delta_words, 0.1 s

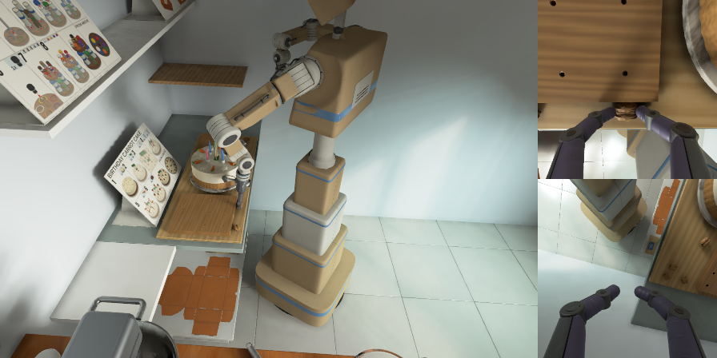R 76 782 1647, -1 100 0, -98 -1 -18, 19, tips 0 -18 146, 0 17 146. L -104 1030 1122, -11 99 0, 3 0 100, 27, tips 0 20 146, 0 -23 147. Base. Camera 1893, 2 62 78, 100 -3 0

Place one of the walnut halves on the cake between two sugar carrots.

R right 0 tipaway 0 open 1i500500500 L up 11 close 15t500496499i500506499 B500500500
